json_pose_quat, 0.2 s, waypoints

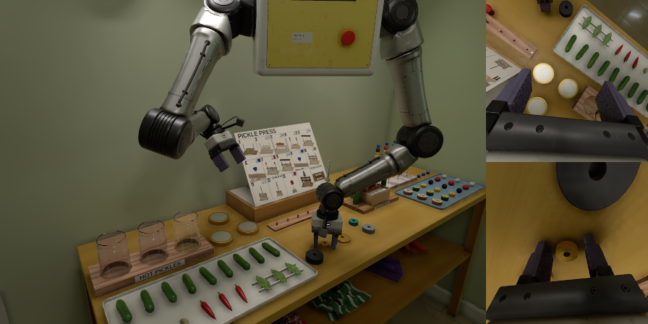R 8 -95 14, 0 0 -100, 24 97 0, 48. L 93 214 279, -35 -51 -79, -84 55 2, 94. Base. Camera -874 232 594, 95 -5 -31, -5 -100 0
{"right": {"position": [0.008, -0.095, 0.014], "rotation": [0.001, -0.121, -0.993, 0.000], "gripper": 0.048}, "left": {"position": [0.093, 0.214, 0.279], "rotation": [0.291, 0.451, -0.831, 0.146], "gripper": 0.094}, "base": [0.000, 0.000, 0.000]}

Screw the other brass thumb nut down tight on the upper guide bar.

{"right": {"position": [0.008, -0.095, 0.015], "gripper": 0.008}}
